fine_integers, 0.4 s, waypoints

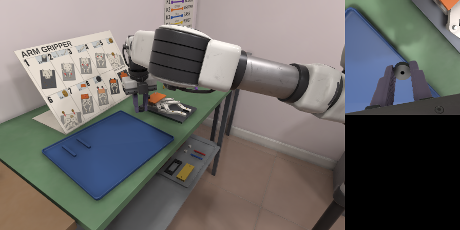R 811 -23 65, -1 0 -100, -55 -83 0, 23. Base. Camera 362 499 467, 43 -73 -53, -85 -53 4
81050,-2314,6497,30058,-9084,-167,2268,0,0,0

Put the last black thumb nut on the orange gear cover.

82314,-6017,7295,31339,-2375,-152,22,-8,2,1
